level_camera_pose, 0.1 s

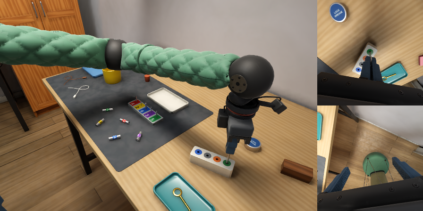R -208 237 62, 0 100 0, -28 0 -96, 110. L 180 406 373, 0 100 0, -21 0 -98, 3. Camera 504, -1 58 81, 100 2 0
R448559266500600500472500404110 L545602343500600500479500402003

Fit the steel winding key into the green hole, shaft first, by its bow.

L545603343500600500479500402000
